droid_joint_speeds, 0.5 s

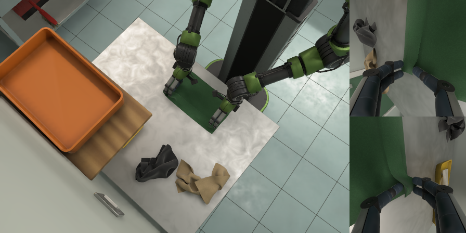R joints -23 -21 91 -1 -67 23, 366 -138 852, 67 1 -74, 74 0 67, 19, tips 0 -19 144, 12 18 146, -12 18 146. L joints -34 -21 91 -1 -68 35, 349 103 852, 67 0 -75, -75 0 -67, 18, tips 0 19 145, 12 -17 146, -12 -16 146. Torso joints 842. Base. Camera 729 210 2141, -21 -19 -96, -66 75 0

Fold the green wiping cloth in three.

[0.02, 0.00, 0.03, 0.00, -0.03, -0.02, 0.66, 0.000, -0.001, -0.001, 0.000, 0.001, 0.000, 0.000, 0.004, 0.000, 0.02, 0.01, 0.02, 0.00, -0.02, -0.02, 0.66, 0.000, 0.001, 0.000, 0.000, -0.007, 0.001, 0.000, -0.005, 0.000, 0.000, 0.000, 0.000, 0.000]
